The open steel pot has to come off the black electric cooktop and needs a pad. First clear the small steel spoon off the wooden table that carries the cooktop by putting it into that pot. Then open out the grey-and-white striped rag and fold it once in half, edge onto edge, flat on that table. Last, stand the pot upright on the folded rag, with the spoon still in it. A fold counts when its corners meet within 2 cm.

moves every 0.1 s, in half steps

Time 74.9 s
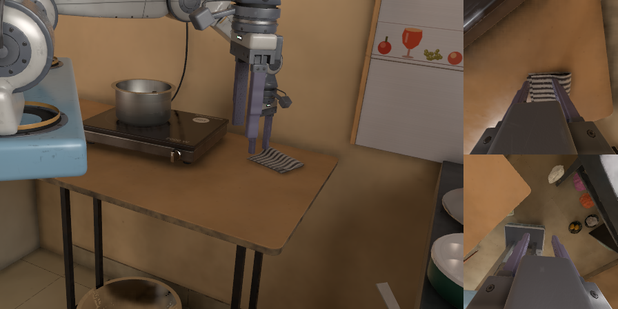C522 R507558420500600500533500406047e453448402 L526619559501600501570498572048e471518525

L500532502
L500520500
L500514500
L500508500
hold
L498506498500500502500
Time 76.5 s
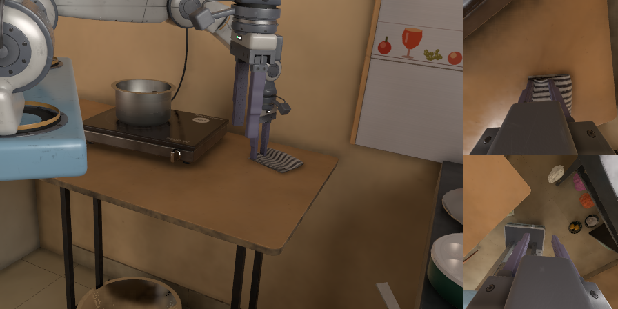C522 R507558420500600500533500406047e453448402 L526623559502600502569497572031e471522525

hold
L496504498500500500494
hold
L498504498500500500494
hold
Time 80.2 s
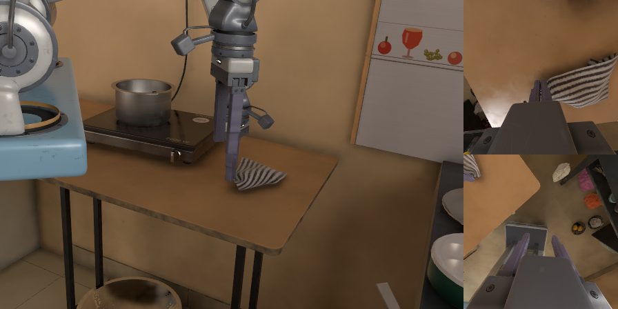C522 R500569429500600500536500407047e457450408 L505617502500600501547499588002e472488496

R487524529500498500500 L475492423498494500500
R484534545 L486484441498504500500
R481548573 L505472476500520500500
R482556597 L520462507500532502500
R482562611 L531456529500540502500
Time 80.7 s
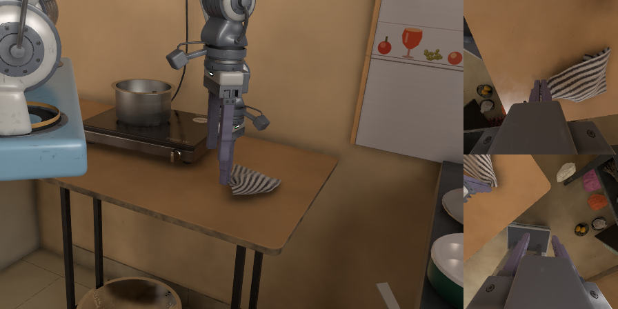C522 R497577441500600499536500407047e462454416 L503613492500600500552500585002e470484489

R483562615502500500500 L535458537500544500500
R483560613 L536466539500544500500
R486556610 L538474542500544500500
R488552602 L540482544500544500500
R490548594 L544490548500546500500
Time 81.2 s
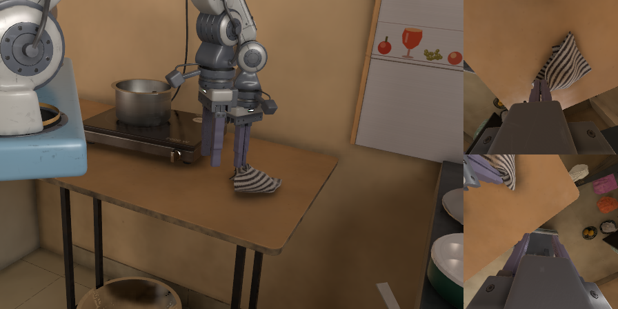C522 R494590465500600500536500407047e467465435 L511606501500600500577500564002e469482494

R490546590 L546498550500548500500
R492544588 L548504552500546500500
R493538578 L542506546500542500500
R496532562 L535506537500534500500
R496520538 L521506523500522500500
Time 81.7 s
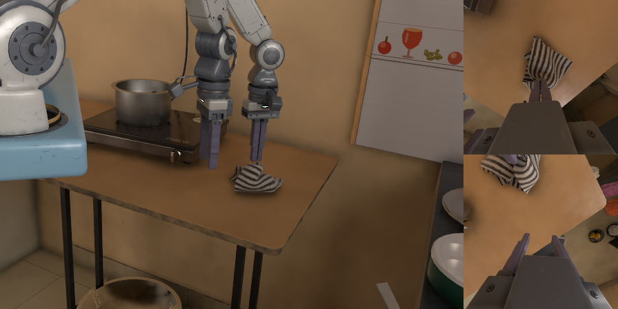C522 R492599483500600500536500407047e468476448 L521606511500600500594500535002e472489499

hold
hold
hold
R509496474500492500500 L498470498500498500500
R520492447500484500500 L494440496500496500500
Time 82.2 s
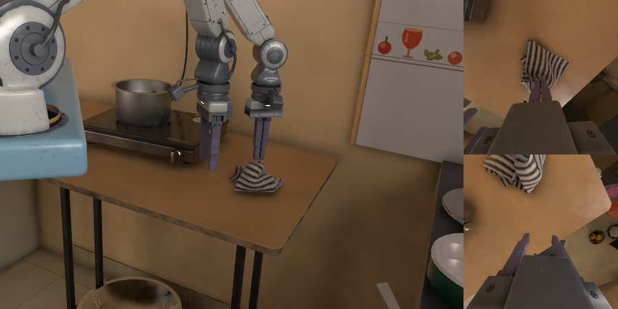C522 R493600483500600500539500408047e468477449 L522604512500600500595500532002e472490500

R532486413500474500500 L486408491
R538484393500470500500 L479392487500496500500
R543482380500466500500 L463374480500496500500
R543482376500464500500 L447360474500494500500
R543484376500462500500 L427360463
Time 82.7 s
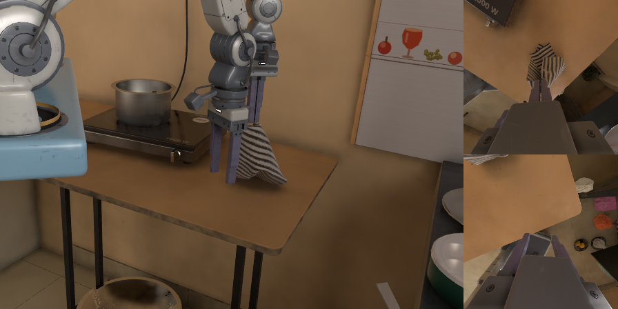C522 R501597459499600501559501419047e474470436 L515578508501600500594499535002e460472496

R543484376500462500500 L408366454500496502500
R545484376498464500500 L390382444500496502500
R545482378498464498500 L376394439500494502500
R543482380498464498500 L369408435
R541484384500466500500 L365416430500496502500
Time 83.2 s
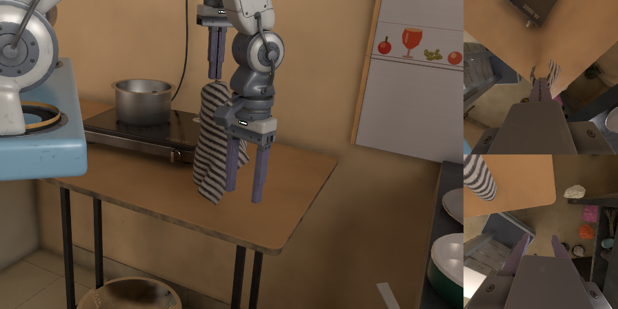C522 R511593432500600501579501438047e479465419 L490554496501600500592499538002e432451487

R534488403500472500500 L361430428
R525490427498478500500 L361442430
R514494459498486498500 L378458441500498502500
R507496480 L410472454
L467496481
